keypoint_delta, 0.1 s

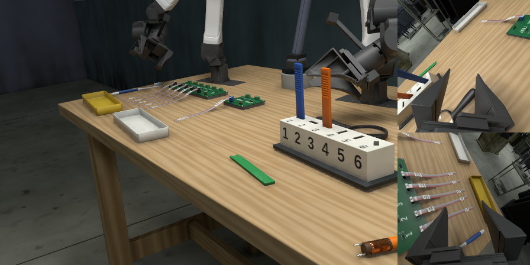R -178 215 1562, -26 55 -80, -78 -60 -16, 75. L 240 224 1070, -87 49 -5, 28 58 77, 57. Camera 334, -3 30 95, 100 10 0

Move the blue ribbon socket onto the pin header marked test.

L477499537513517472500502508
